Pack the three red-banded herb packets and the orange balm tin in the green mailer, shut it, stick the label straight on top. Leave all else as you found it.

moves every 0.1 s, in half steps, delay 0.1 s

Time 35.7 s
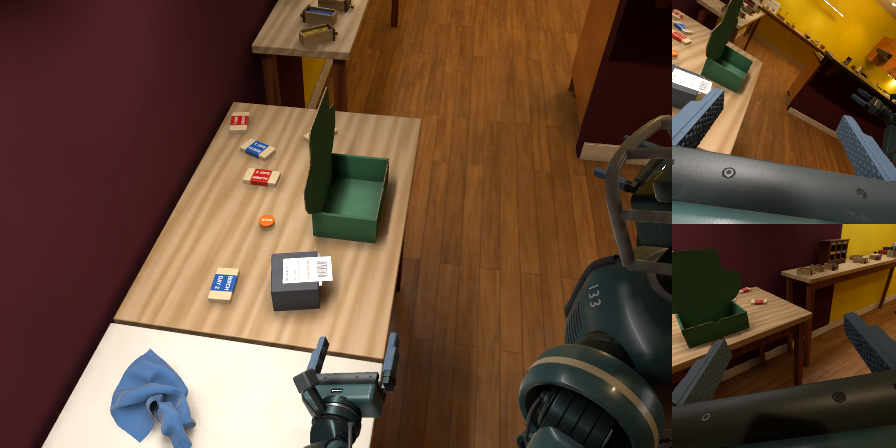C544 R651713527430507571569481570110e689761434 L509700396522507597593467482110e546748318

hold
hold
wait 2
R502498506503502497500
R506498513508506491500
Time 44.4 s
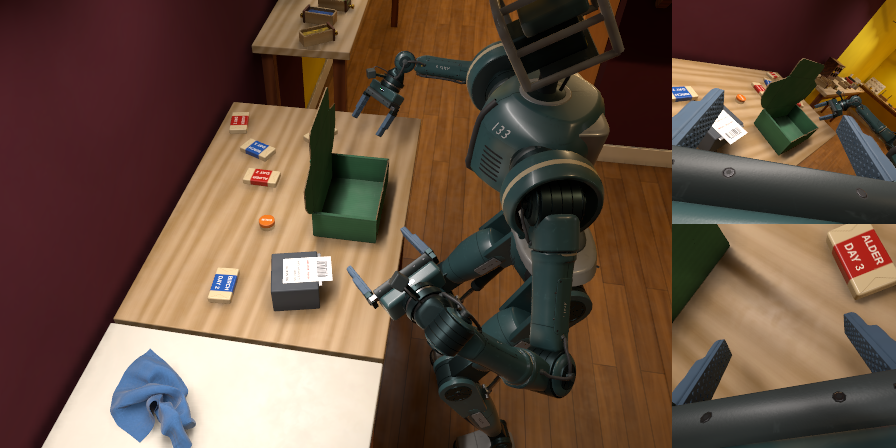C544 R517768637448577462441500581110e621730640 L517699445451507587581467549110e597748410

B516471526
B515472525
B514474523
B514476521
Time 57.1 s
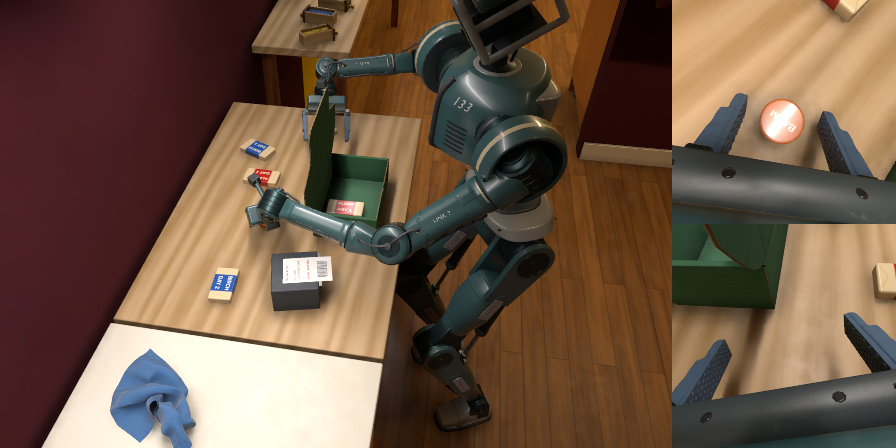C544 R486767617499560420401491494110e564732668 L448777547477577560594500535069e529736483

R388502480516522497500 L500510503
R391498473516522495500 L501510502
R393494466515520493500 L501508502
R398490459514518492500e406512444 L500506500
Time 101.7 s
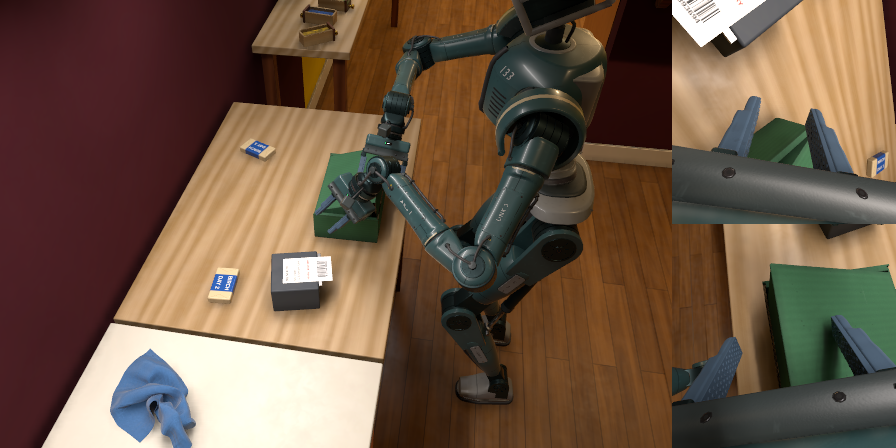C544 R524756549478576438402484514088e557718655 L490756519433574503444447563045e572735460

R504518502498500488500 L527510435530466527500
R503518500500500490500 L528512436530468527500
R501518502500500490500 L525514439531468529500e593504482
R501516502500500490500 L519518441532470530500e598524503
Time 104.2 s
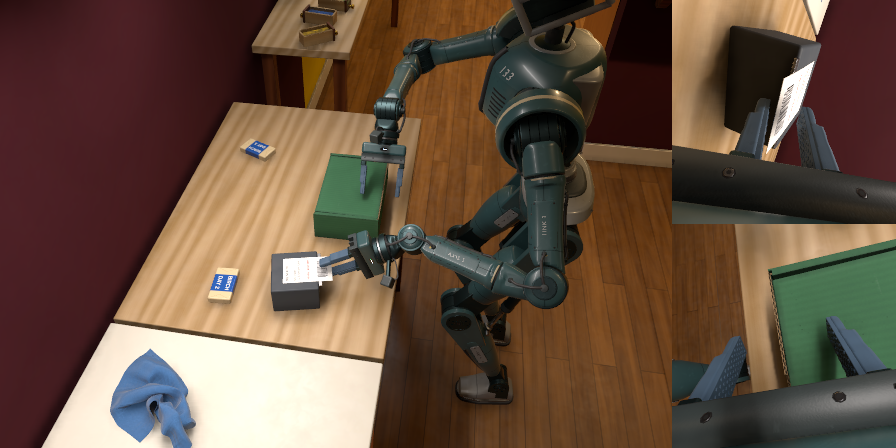C544 R526759549490577437401499515074e558720655 L489763491406534493466406497023e607744458

R470456584497514500460
R464470596497516500460
R462474603498516501460 L503502500
R462476603498516501462 L504494502
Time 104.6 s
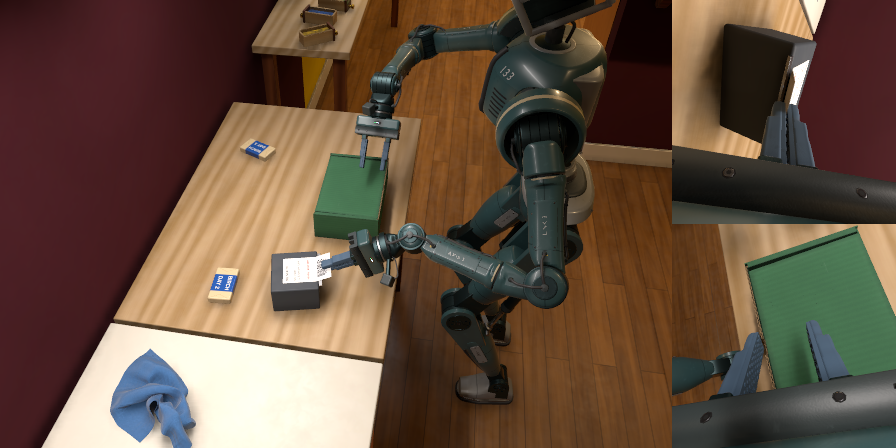C544 R520750566484576437403500525038e562715667 L489762491406533493467406497000e607744458

R463478597498516501500 L507478502
R466478589498514501500 L511462501
R472482574498512501500 L513452500
R480488555499510498500 L511452501
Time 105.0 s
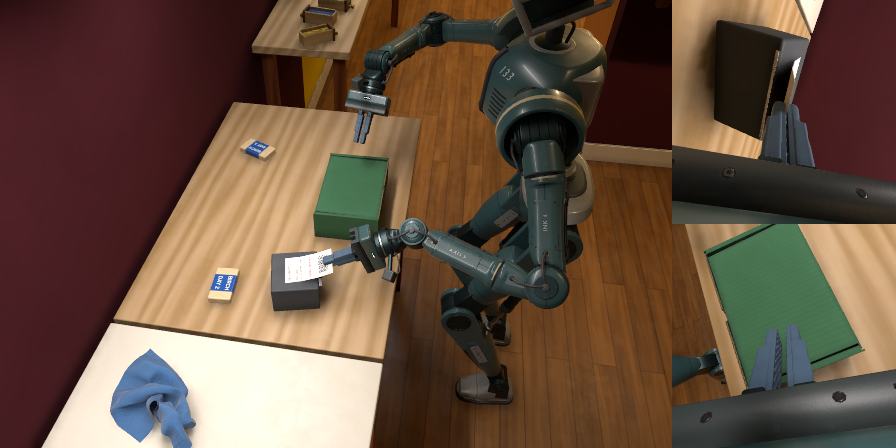C544 R512744587476575438407499536002e571712680 L490758491406534493466406497000e606741456

R488494530 L509446511
L507446525500502500500
L510454554500506503500
L515468583500508503500
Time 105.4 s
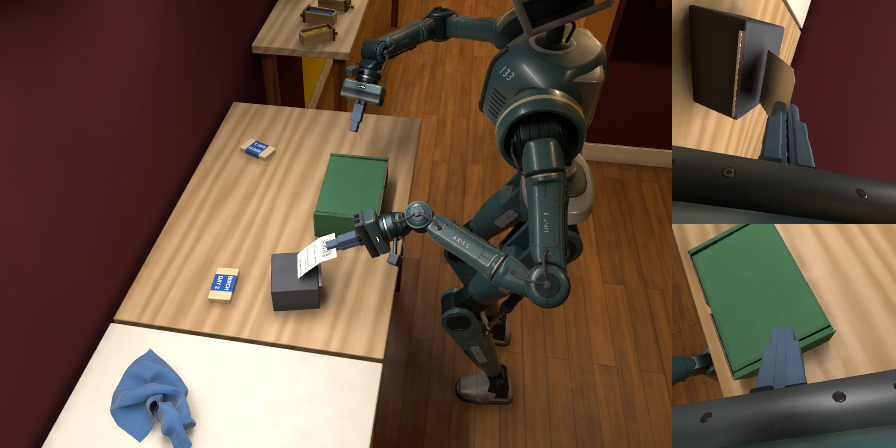C544 R509743594474574439408500540000e574711683 L492746494406534494466406497000e604736452

L521478599501510504500
L523486605501510504500
L524492606501510504500
L524494604500510503500
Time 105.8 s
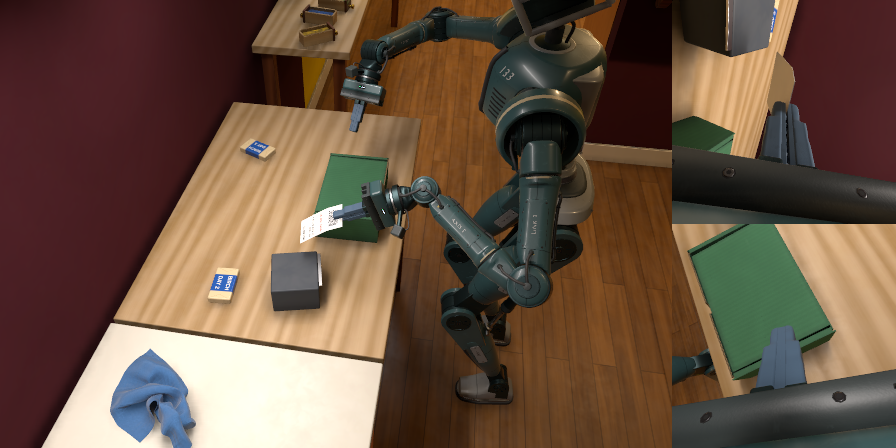C544 R509743594474574439408500540000e574711683 L497741513405531500469405499000e597745459

L529498603500512503500
L534502603500512503500
L538508601501510502500
L539514597500508500500
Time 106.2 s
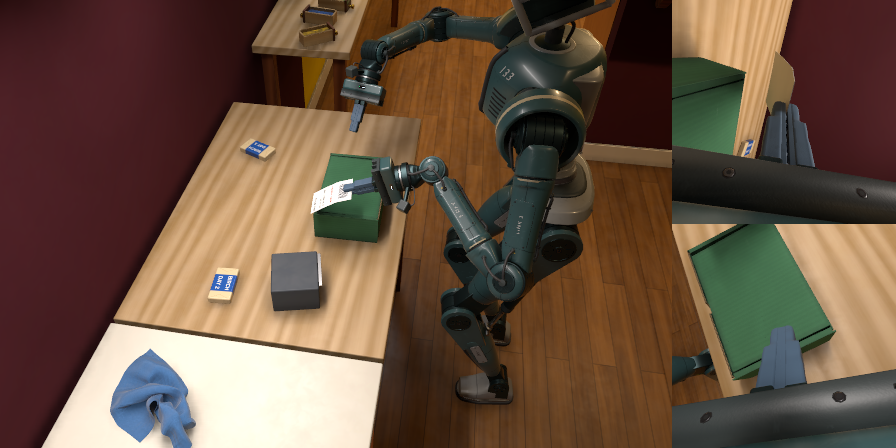C544 R509743594474575439408500540000e574711683 L503741536405529507471404502000e593756474

L543520591500508500500
L542522584500508500500
L536520564500506500500
L524514542
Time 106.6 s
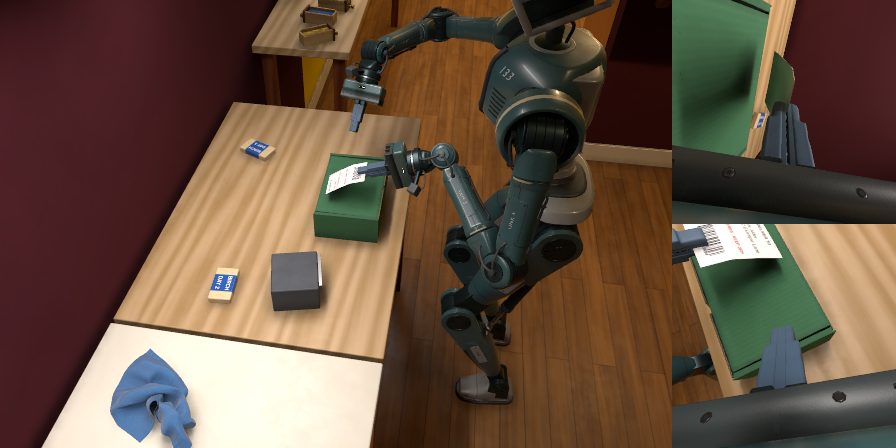C544 R509743594474575439408500540000e574711683 L512744556405529512471404504000e594763489

L513508523
hold
hold
hold
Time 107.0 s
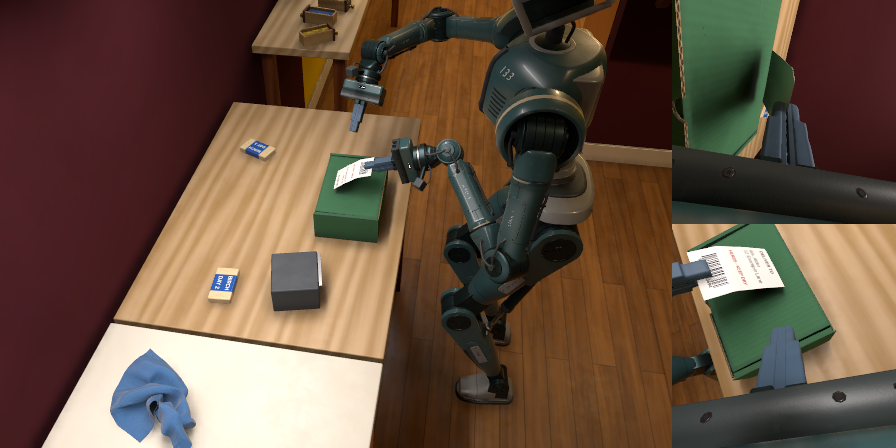C544 R509743594474574439408500540000e574711683 L515746562405529513471404504000e596765494

R493504485 L503526500
R485508466 L507552499500502500500
R476512442503500500500e458498457 L510560500
R471516426 L510552500
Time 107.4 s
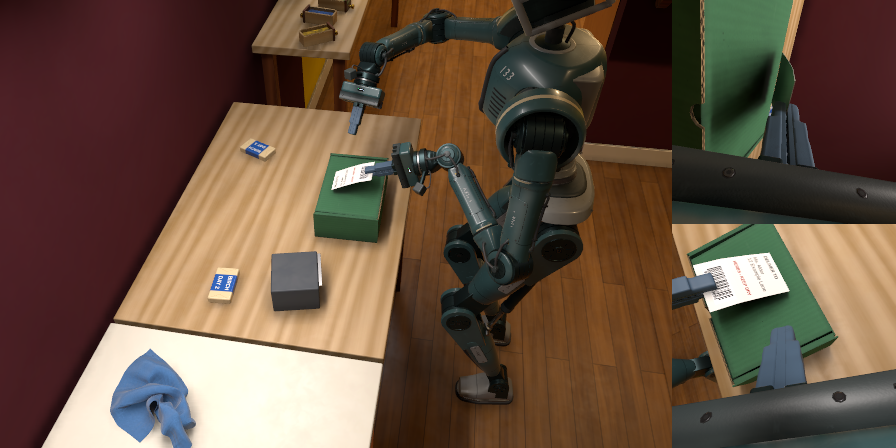C544 R508744591474574439408500540000e571711680 L516752562405529514471404504000e599764491

R468520418503500500500 L507532499
R468526415503502497500
R474542423
R481558438
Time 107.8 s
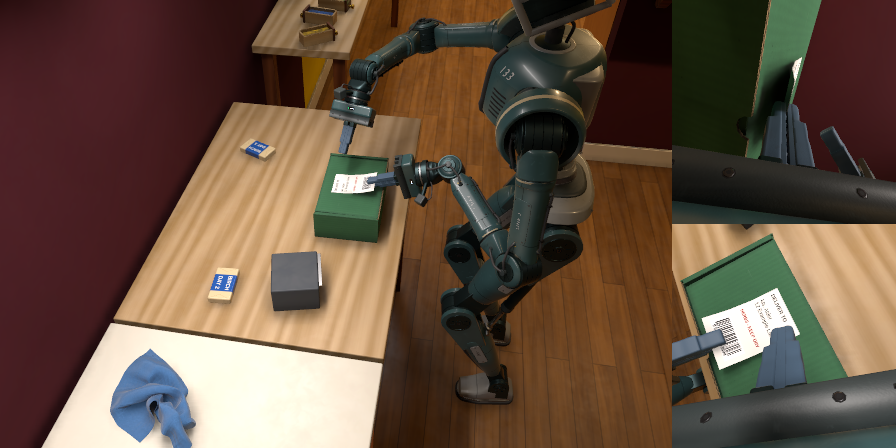C544 R501748573474576441408500540000e560712666 L517759562405529514471404504000e602764489

R490560462501500502500
R495552478
R498540491
R499526498
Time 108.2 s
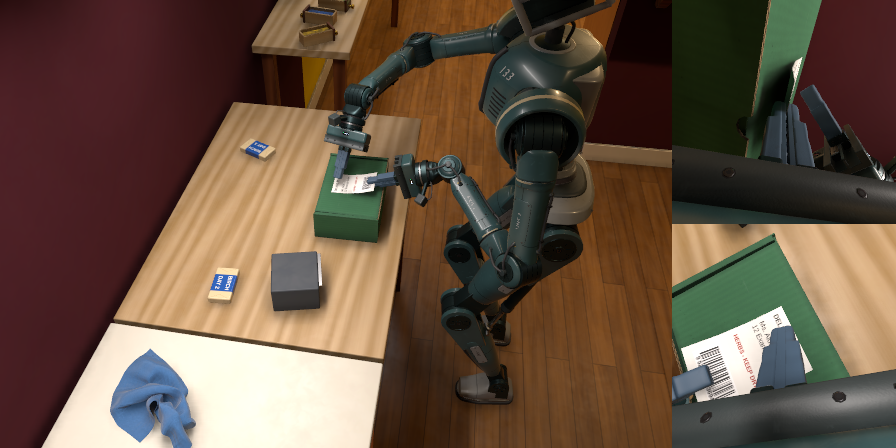C544 R498760564474577441408500540000e557717656 L517759562405529515471404504000e602764489

hold
R501512502
hold
hold
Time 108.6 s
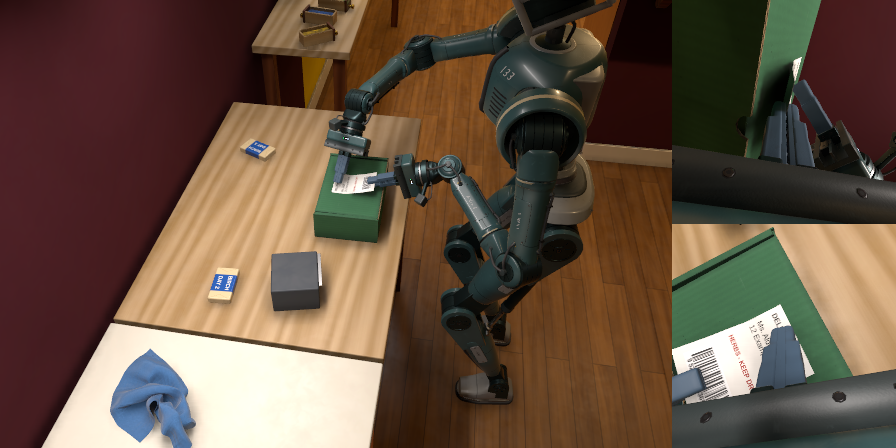C544 R498762563474576441408499540000e558719656 L517759562405529514471404504000e602764489

L500494500500500500526
R500510500 L504486499
L519484498
L533486494
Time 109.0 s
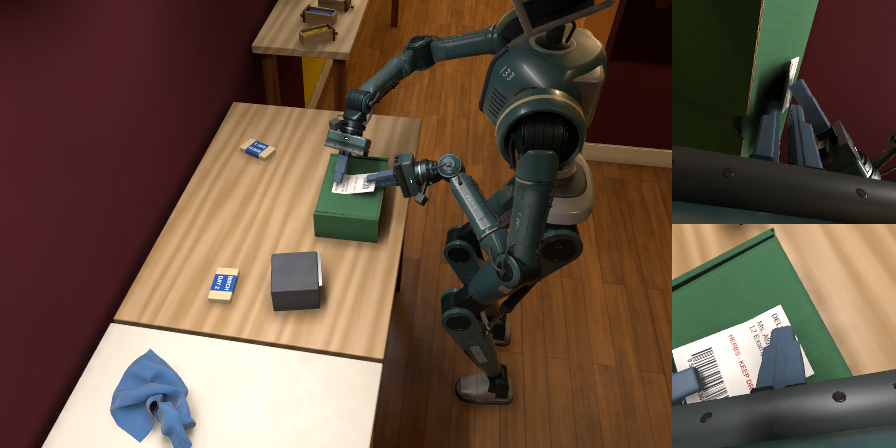C544 R499762563474576441408500540000e558719656 L517758561405529514471404504013e602764489

L533490481500496500500
L524492466500492500500
L505486439500484500500
R498508504 L486474419499476498500
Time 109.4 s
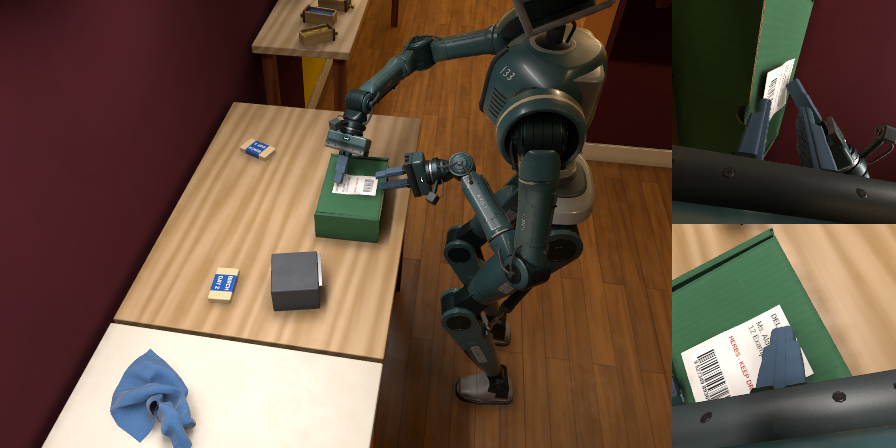C544 R499762563474576441408500540000e558719656 L524755558405529512471404503026e607763487

R498496504 L476462419499470498500
R503482503 L472452430500466500500
R527474496 L469448440500464500500e470516542
R552480491 L473452447500466500500e462514546
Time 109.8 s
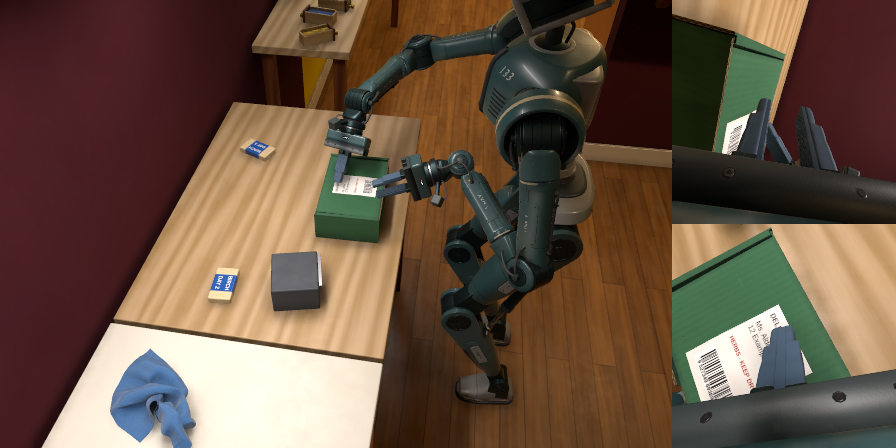C544 R499761563474577441408500540000e558718657 L520747541405530492471404497026e607763487

R548502492 L479462458498472501500
R532520495 L486472470498480501500
R514528499 L492486483
R504524499
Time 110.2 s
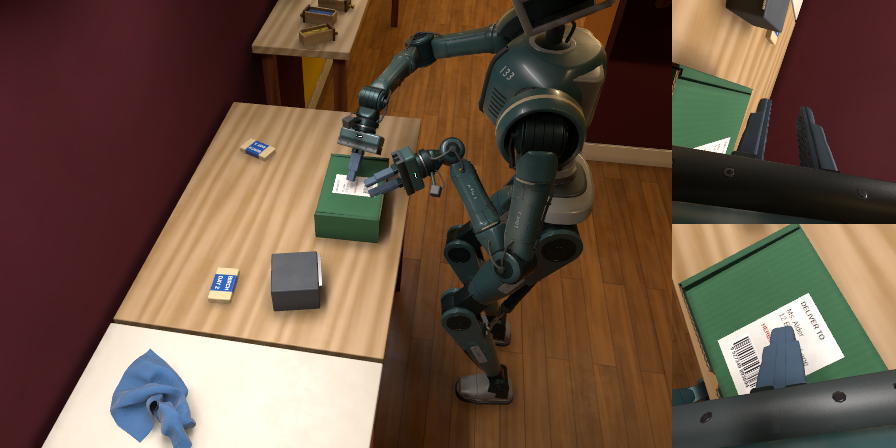C544 R508760562474577441408500540000e559718660 L515739532408529473472404491026e600765495

R500516500 L500500500500500500500
R500512500
hold
R500510500
R500498500
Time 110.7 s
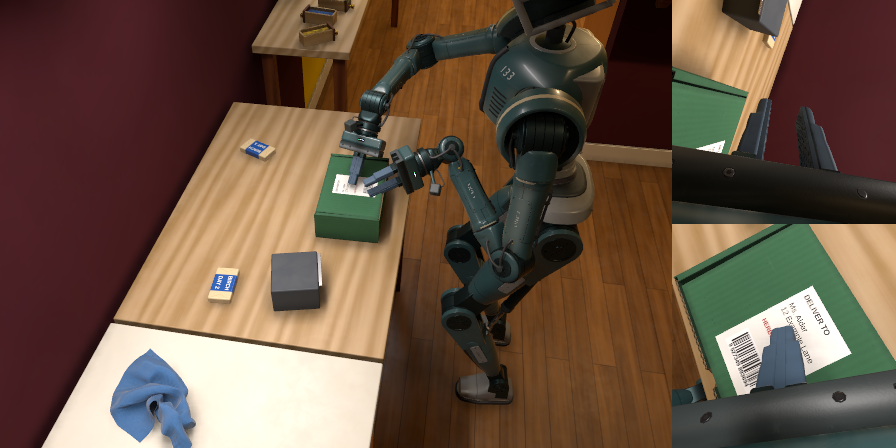C544 R508762562473576441408499540000e560720660 L515738531409529472472404491026e600765495

R504482499
R526474494
R548480492
R546502494
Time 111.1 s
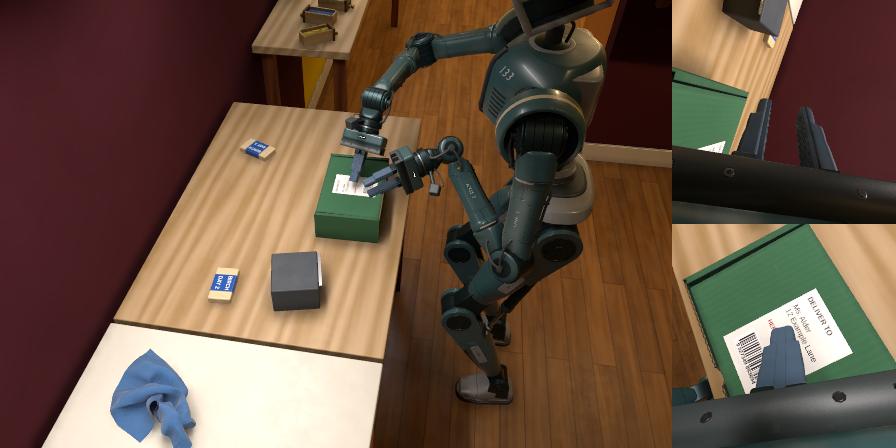C544 R511759562474577441408500540000e560718661 L515738531409529472472404491026e600765495

R529520495
R513528497
R504524499
R500516500
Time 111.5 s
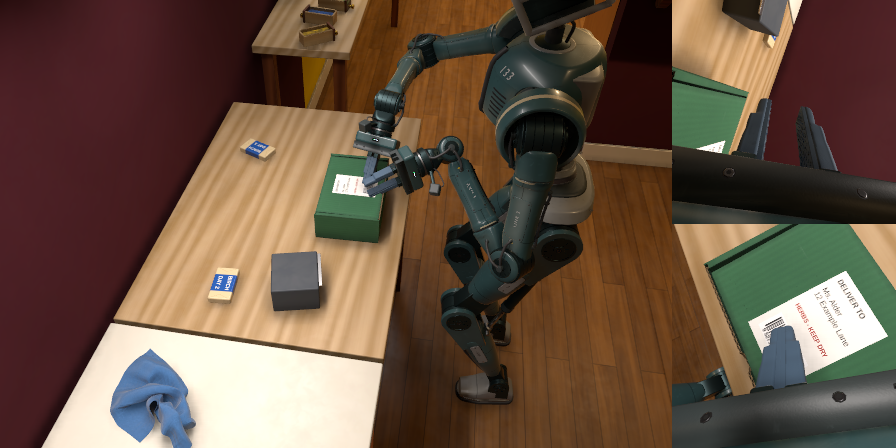C544 R518762561474577441408500540000e562721662 L515738531409529472472404491026e600765495

hold
hold
hold
hold
R501490502502500499540 L497496490500494500534
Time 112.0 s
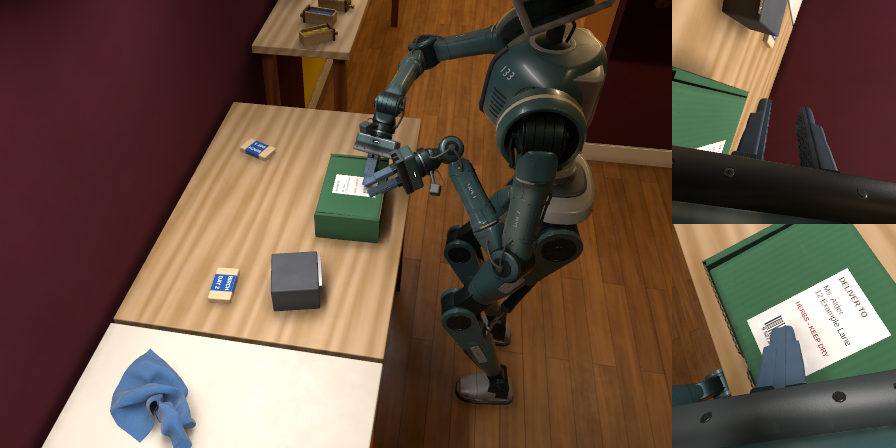C544 R518763561473576441408499540000e562721662 L515738531409529472472404491026e600765495

R501466507502500499540 L496490475500486500500
R498438530500500500540e500462528 L495482463500476500500
R500428557500500500540e510454548 L497478451500470500500
R498432581500500500540e527456565 L497476448500468500500
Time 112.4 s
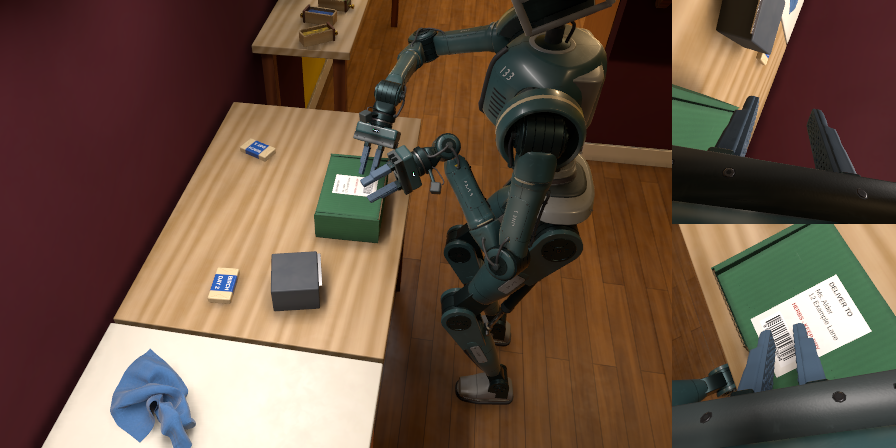C544 R518754565474577441408499540024e562717665 L514736525413529460474404487053e598766498

R500444592499500498532 L497478448500470500500e482504535
R501448597 L497482458500476500500e492504538
R500452590 L499486473499484498500e498504532
R500462570 L500492487497492500500
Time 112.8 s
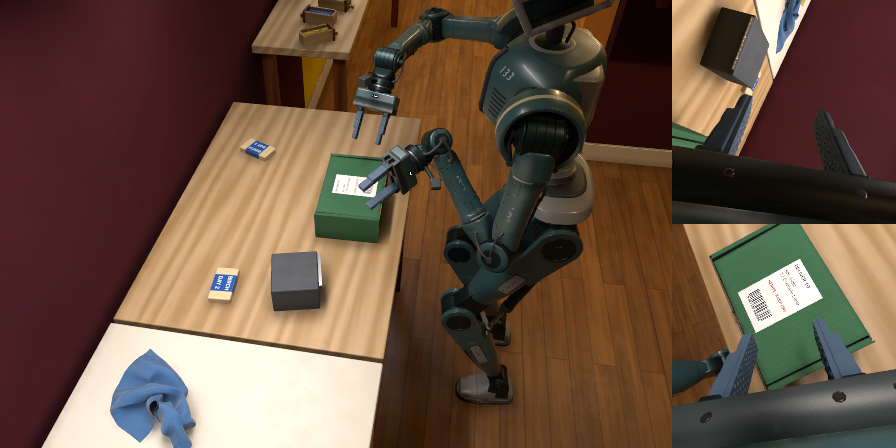C544 R518741585474576441409500541060e570709680 L514731515423530444476405482060e594767505

R500474548 L499498496498496501500
R499486524 L500502500
R501498507
hold
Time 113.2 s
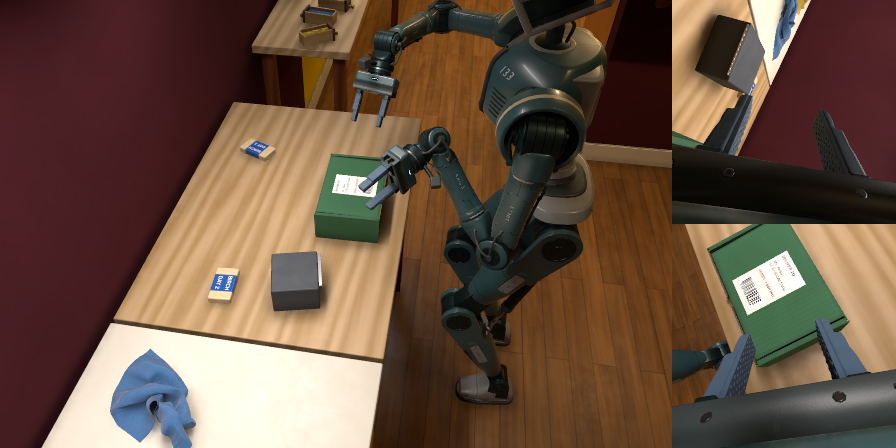C544 R518736594474576441408500540060e576705686 L514731514424529442477404482060e594767507

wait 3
R499500498
hold
R497500500
hold
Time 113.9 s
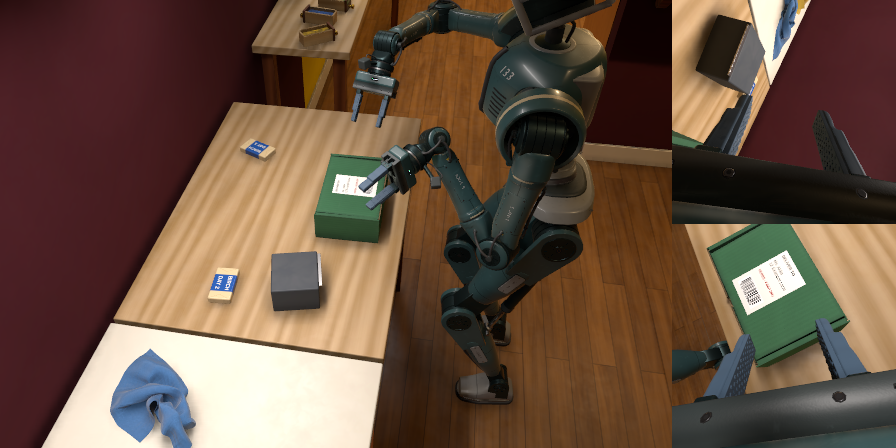C544 R518737593474576441408500540060e576706686 L514731514424529442477404482060e594767507

hold
hold
hold
hold
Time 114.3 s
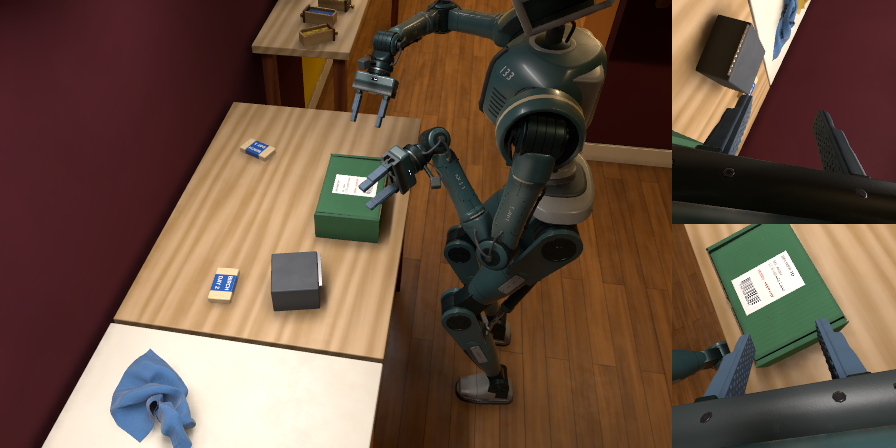C544 R517737593474576441408500540060e576706686 L514731514424529442477404482060e594767507

hold
hold
hold
hold
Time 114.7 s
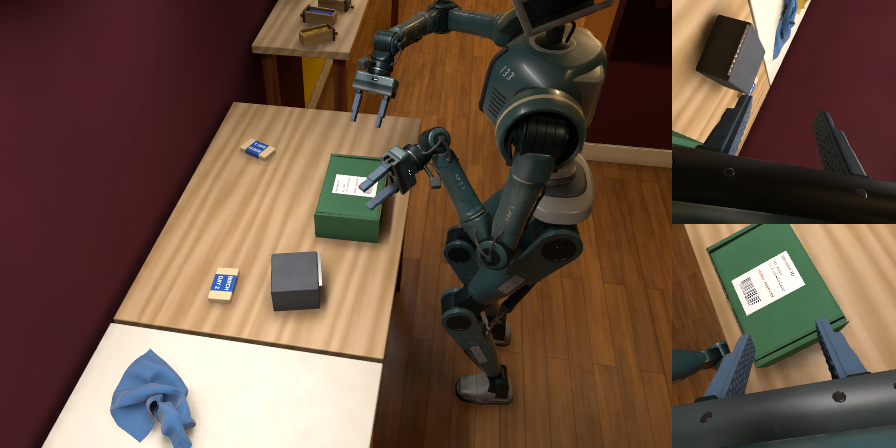C544 R517737593474576441408500540060e576706686 L514731514424529442477404482060e594767507

done
